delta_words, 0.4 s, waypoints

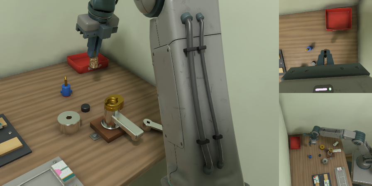R -105 321 697, -16 97 18, 73 0 68, 7. Camera 452, 6 54 84, 99 -12 0

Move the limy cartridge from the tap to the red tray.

R left 48 down 31 away 118 cw 1 close 7
